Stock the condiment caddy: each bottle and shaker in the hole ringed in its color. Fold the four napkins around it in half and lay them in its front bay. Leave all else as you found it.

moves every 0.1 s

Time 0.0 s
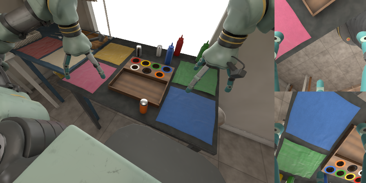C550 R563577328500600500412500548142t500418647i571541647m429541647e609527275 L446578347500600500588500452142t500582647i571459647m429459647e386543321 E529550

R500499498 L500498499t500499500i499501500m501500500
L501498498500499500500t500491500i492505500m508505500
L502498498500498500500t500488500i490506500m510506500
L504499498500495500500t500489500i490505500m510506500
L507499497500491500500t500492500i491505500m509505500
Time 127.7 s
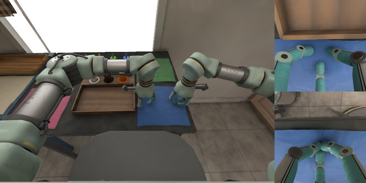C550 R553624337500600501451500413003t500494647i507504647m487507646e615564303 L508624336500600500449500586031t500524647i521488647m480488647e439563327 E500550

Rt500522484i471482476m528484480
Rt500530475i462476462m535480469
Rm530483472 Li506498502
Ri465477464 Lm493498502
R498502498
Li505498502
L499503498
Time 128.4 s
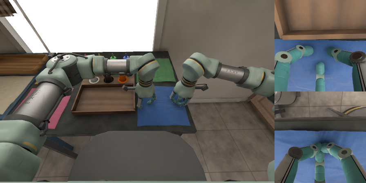C550 R553624337500600501451501413000t500496646i503505646m493503643e615564303 L508624336500600500449500586032t500523647i521488647m479488647e438563326 E500550

Lm494498502
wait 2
L499502499
Li504498501m495499501
Lt500500499
L499503499
R498501498 Lt500501500
hold
L499502499m496499502
R499502498
Li503499502
hold
Lm496499502
L499503499
hold
Lm497499501
L499502499
hold
Li502498501
L499503499
hold
R498501498 L499502499m498499501
hold
R498502498
hold
L499503499
Li501498500
hold
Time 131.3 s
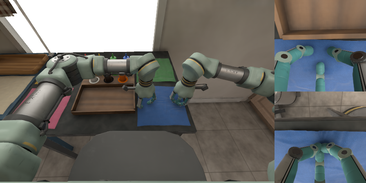C550 R553624337500600501451500413000t500496646i503505646m493503643e615564303 L508624336500600500449500586032t500524647i521488647m479488647e439563327 E500550

L499502499
hold
Li500499501
hold
Lm498500501
Lt500499500
Li500499500
Lt500502500i501498500m497498501
R498501498 Lt500508500i507494500m492495501
R498499498 L499500499t500509500m491495501
R498497498 L499497499t500508500i508494500m490494501
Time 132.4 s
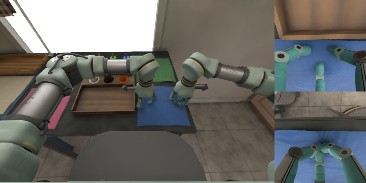C550 R553624337500600500451500413000t500496646i503505646m493503643e615564303 L508624336500600500449500586042t500530646i525484646m476486646e438563326 E500550

R499493498 L499493498t500506500m490495501
R499489498t500529477 L499490498t500501500i502499500
R499487499 L499488498t500498500i499502500m500501500
R499490499 L499490499i497503500m504502499
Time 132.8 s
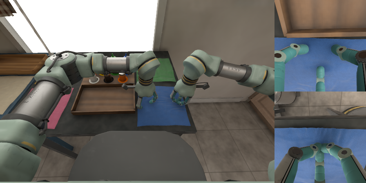C550 R553621336500600500451500413000t500496646i503505646m493503643e615563303 L508621335500600500449500586051t500532646i528483646m469483647e438561326 E500550

R499493499 L499492500
R499495499
Lm502501500
Rt500526480i469479469m526486477
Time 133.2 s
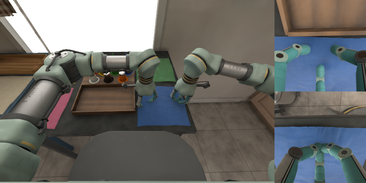C550 R553620336500600500451500413000t500496646i503505646m493503643e615562303 L508620336500600500449500586045t500531646i526485646m473485646e438560326 E500550

Rt500520486i475483478m520490485
Rt500514490i482487485m513495491
Rt500507494i490492492m505499497
Rt500501498i498497498m497504501 B494500500
Rt500500499i498498499m497504502 B481500500
B467500500
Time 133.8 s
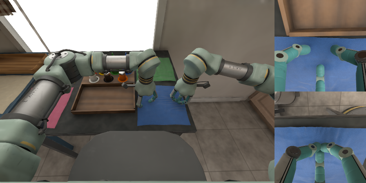C550 R553620336500600500451499413000t500494646i504505646m491504643e615562300 L508620335500600499449500586045t500531646i526485646m474485646e438560324 E500550

Rt500496501i503501501m494505503 B462500500
Rt500499500i501500500m499501502 B469500500
Rt500501500 B484500500
Rt500502500i499499500
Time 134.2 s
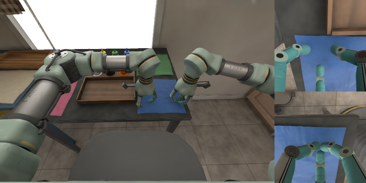C549 R553619338500600501451501413005t500492646i506506647m487508647e615562307 L508619337500600501449499586045t500531646i526485646m474485646e438561330 E500550

Rt500502500i499498500m503498500
Rt500502500m503498500
Ri501499500m503498500
Rm504497500
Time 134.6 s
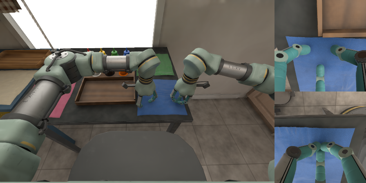C550 R553620336500600500451499413001t500493647i506505647m490506647e615562302 L508620335500600499449500586045t500531646i526485646m474485646e438560325 E500550

Rm504497500
Rm504497500
Rt500501499i498498499m502499499
Rt500504498i495496497m505497497
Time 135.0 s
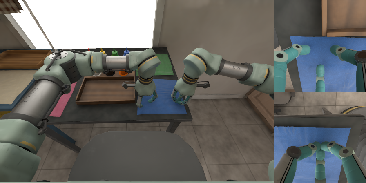C550 R553620336500600500451500413001t500493647i507506647m493504648e615562303 L508620336500600500449500586045t500531646i526485646m474485646e438560327 E500550

Ri494496497
Rm505497497
Rt500503498i496497497m504498497 Lt500504500i505497500m496497500
R499498500500499500500t500492501i506503500m495503500 Lt500513500i512493500m488493500
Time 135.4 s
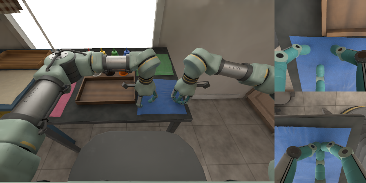C550 R553620336500600500451500413000t500493647i506505647m493504647e615562303 L508620336500600500449500586047t500532646i527484646m473485647e438560327 E500550

R500497503500497500500t500471502i525514502m477514502 L499498499500499500500t500519500i517490500m483490500
R500495506500493500500t500462501i536520501m468519501 L499497497
R500493508500490500500t500471499i532518499m469518499 L500495496500498500500
R501492511500486500500t500480498 L500494494500497500500
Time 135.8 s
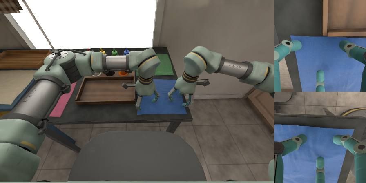C550 R553619338499600500457500410066t500458648i536521648m466520648e615560304 L508619335500600500448500585083t500550646i543475646m457475647e438560326 E500550

R501490515500483500500t500491499 L500493493500496500500
R502489517500481499500i503501499 L500492492500495500500
R502488518501480499500i501500500 L500492493500496500500
R502488517501480500500 L500492493500496500500
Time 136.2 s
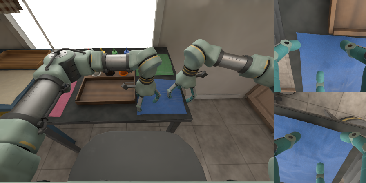C550 R554616344500600500478500402085t500450647i544526646m456525646e613556306 L508617333500600500443500582085t500551646i544475646m456475647e439559327 E500550

R502488517501480500500 L500493492500496500500
R501488517500480500500 L501492492500495500500
R501489517500480499500 L501492492500495500500
R500490517500481500500 L501492493501496499500
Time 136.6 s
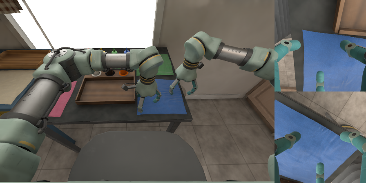C550 R555612351500600500503500400085t500450647i544526646m456525646e611552308 L509615331499600500439500579085t500551646i544475646m456475647e439558327 E500550

R499492516500481500500 L500492493501496499500
R497495515500481500500 L500493493500496500500
R494497513501480500500 L501493493500495500500
R493498513501480500500 L503494493500496500500
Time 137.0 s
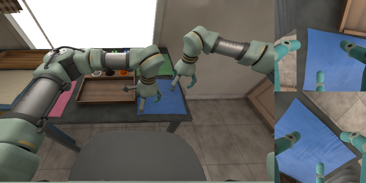C550 R554610357500600500527500404085t500450647i544526646m456525646e607549310 L509612328500600500435500576085t500551646i544475646m456475647e440558327 E500550

R493499513500480500500 L504494493500496500500
R493498513500481500500 L504495493499496500500
R493498513500480500500 L505496493499495500500
R493498513501480499500 L506497494499495500500
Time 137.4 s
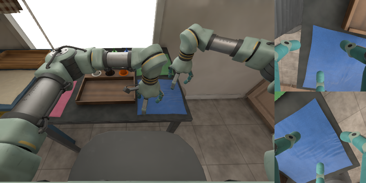C550 R552610362500600500550500413085t500450647i544526646m456525646e603548313 L511611326500600499431500572085t500551646i544475646m456475647e441557327 E500550

R493498513501480500500 L507497494499496500500
R493498513501481500500 L508498495499496500500
R493499513500481500500 L508499494499496500500
R493499513500481500500 L509499494499496500500
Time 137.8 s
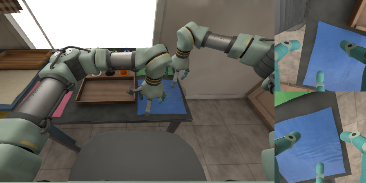C550 R550610367500600500570500428085t500450647i544526646m456525646e598546316 L514611324500600498427501568085t500551646i544475646m456475647e445558327 E500550

R493499513500480500500 L509499495499496500500
R493498513501480500500 L509499495499496500500
R493498512501480500500 L509500495499496500500
R493498512500481500500 L509500494499496500500
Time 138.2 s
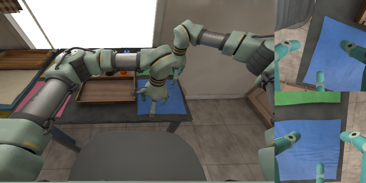C550 R548610372500600500585500448085t500450647i544526646m456525646e594545318 L518611323500600497423502564085t500551646i544475646m456475647e448559327 E500550

R492498511500481499500 L509499494499496500500
R491499510501480499500 L510499494499496500500
R489499507502480499500 L509499495499496500500
R488499506502480499500 L509500495499495500500
